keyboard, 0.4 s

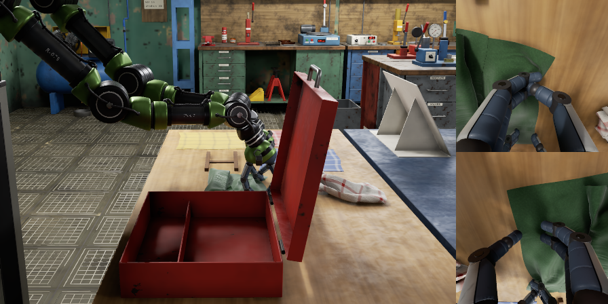R 90 525 1465, -1 100 0, -100 -1 2, 29, tips 0 -25 144, 12 23 148, -12 20 148. L 97 530 1620, 0 100 0, 100 0 -2, 0, tips 0 -10 138, 12 7 141, -12 6 141. Base. Camera 545, 0 27 96, 100 0 0

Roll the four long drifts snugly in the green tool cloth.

R> a1 r2 w1 j1 z4 index 0 -1 -1 middle 0 0 -1
